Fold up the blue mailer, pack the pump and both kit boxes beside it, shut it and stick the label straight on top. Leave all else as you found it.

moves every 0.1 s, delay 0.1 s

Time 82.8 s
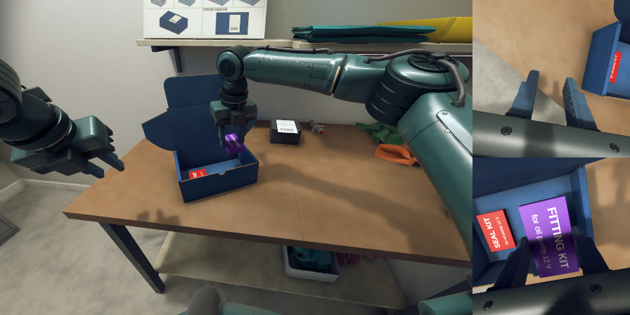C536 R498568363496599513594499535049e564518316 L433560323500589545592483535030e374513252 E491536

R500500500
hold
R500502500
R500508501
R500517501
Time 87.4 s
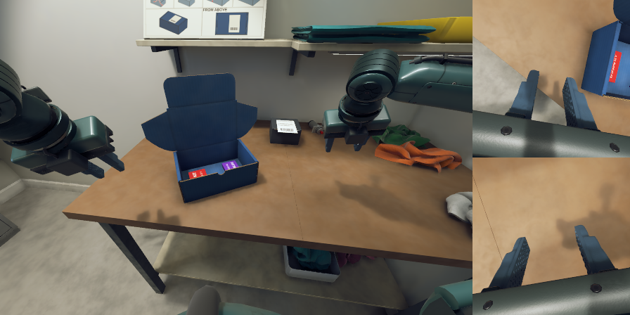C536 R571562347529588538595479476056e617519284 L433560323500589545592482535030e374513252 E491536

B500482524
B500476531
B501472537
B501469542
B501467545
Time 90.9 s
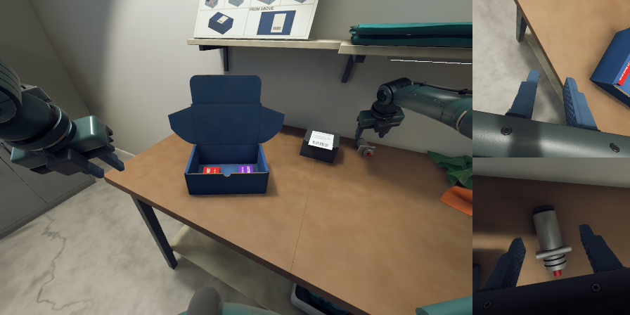C536 R630582397530588538595478476066e607531300 L433560323500589545592482535030e374513252 E491536

R501501505
hold
hold
hold
hold
R500513499501500506494
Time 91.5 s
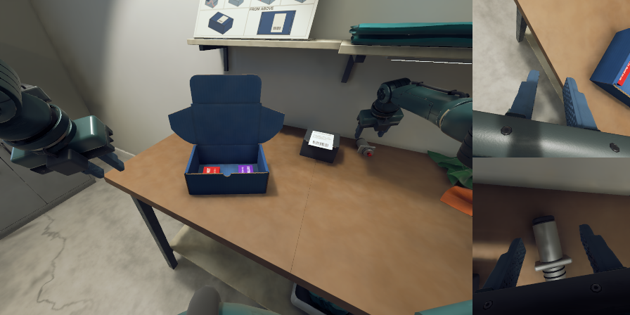C536 R631582399529588538595479477066e602533304 L433560323500589545592482535030e374513252 E491536

R499526499502500511500
R500527499502500508494
R499520500501500503494e501506499
R499512500501500500494
R500508500500500500494
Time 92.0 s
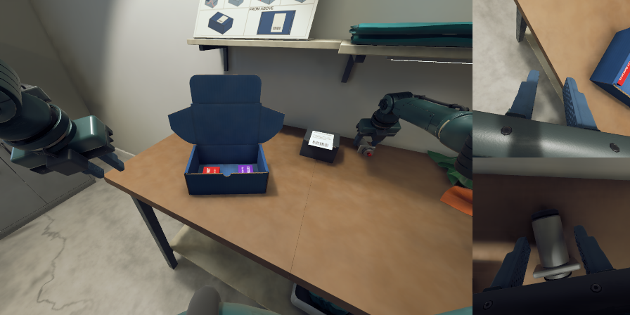C536 R631593399519590540597490476054e604538304 L433560323500589545592482535030e374513252 E491536

R501505500500500500494
R499502501500500500494
R500500500500500500494
R500500500500500500494
R500500500500500500494
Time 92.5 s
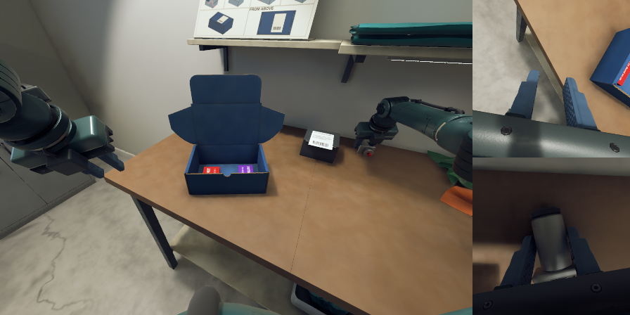C536 R631595399520589540597489476038e603539304 L433560323500589545592482535030e374513252 E491536

R500500500500500500494
hold
hold
R500500500500500500494
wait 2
R500494500
R499488498
R493484488499500499500
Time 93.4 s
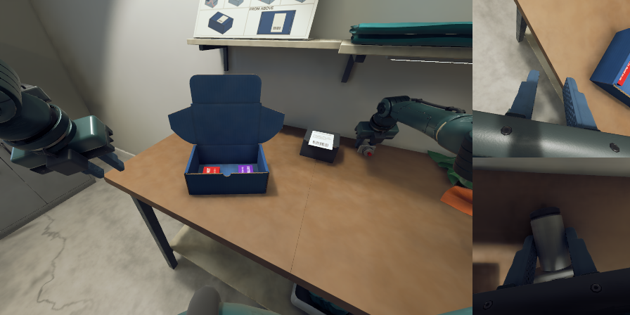C536 R631594399520589540597489476034e603539304 L433560323500589545592483535030e374513252 E491536

R486484477498500497500
R482486470498500496500
R477489464498499496500
R471490458497499495500
R467490456496499493500e517492475
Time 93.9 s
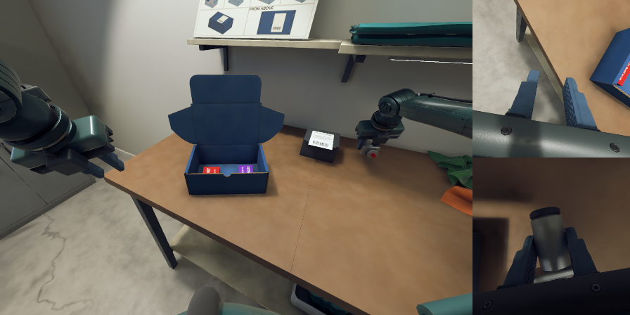C536 R622587384525589538596482478034e616532291 L433560323500589545592483535030e374513252 E491536

R464489458496498493500e511492482
R462489461495498494500
R459489463495498494500
R457488468496498495500
R454486471497498496500
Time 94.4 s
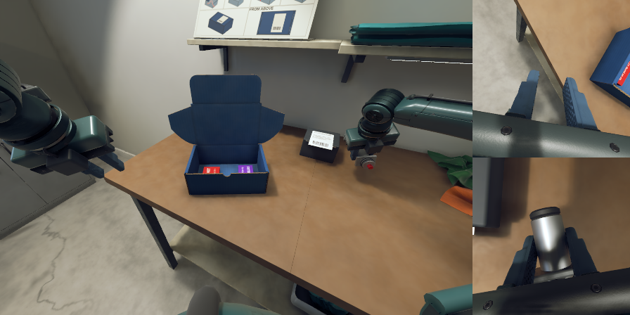C536 R601582363535588532594469483034e622529281 L433560323500589545592483535030e374513252 E491536

R451485476497498497500e488485513
R448485481498497499500e483482518
R446484488499497501500e479482521
R445485492499497502500e475484524
R444485497500497503500e472483524
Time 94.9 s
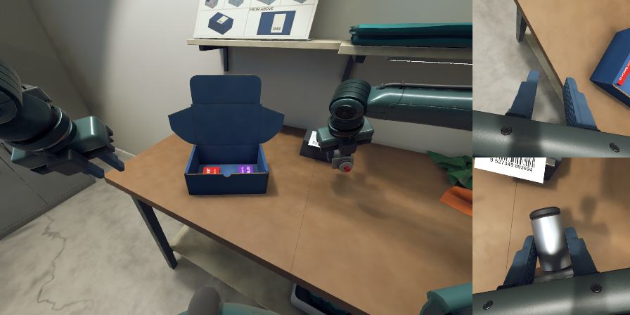C536 R573574353535588531594467488034e615522289 L433560323500589545592483535030e374513252 E491536

R444486501501497504500e470484523
R444487504502498506500e468486522
R444488506502498506500e467488521
R444488508502497506500e465490520
R444490509502497506500e464492518
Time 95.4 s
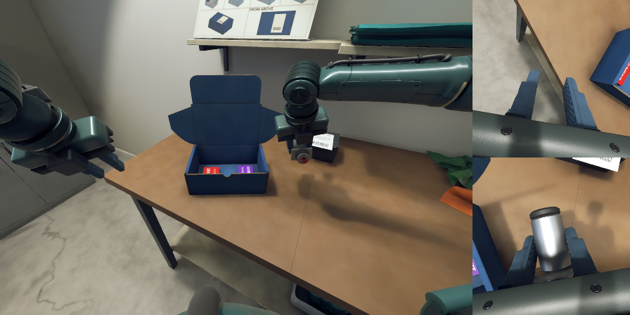C536 R543568355526590535597476492034e598514302 L433560323500589545592483535030e374513252 E491536

R444492509502497506500e464494516
R444493510503497506500e462496515
R443495510503496506500e459498514
R444499510502496505500e458500512
R444502510501496504500e455503511
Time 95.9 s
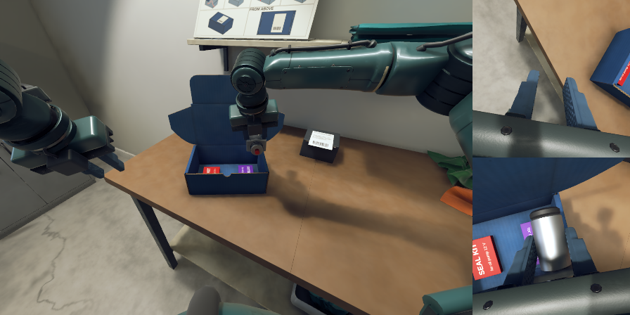C536 R512565360514591539599486497034e577511311 L433560323500589545592483535030e374513252 E491536

R447505509501496502500e455506509
R466504505501497501500e471505505
Re491501501
R501498501
hold
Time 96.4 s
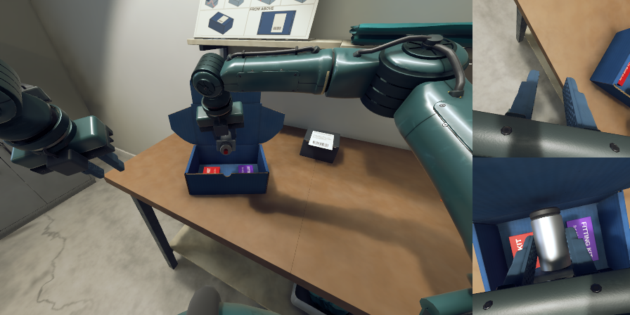C536 R494567363509591541599489501034e559513315 L433560323500589545592483535030e374513252 E491536

hold
hold
R502505499
R503512499
R502525499
R501536500
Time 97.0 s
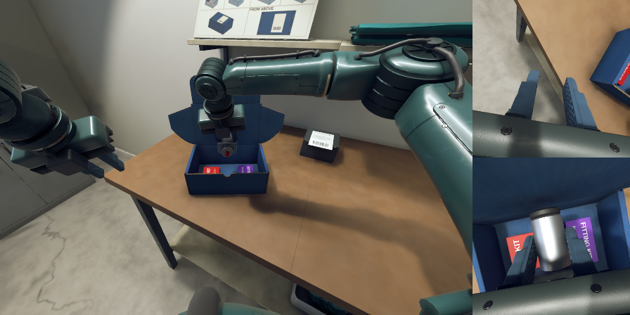C536 R495569363509591541599490501034e560514315 L433560323500589545592482535030e374513252 E491536

R500542500e499518506
R500540499e498516505
R500531499e497514504
R500521499e499509502
R500513499
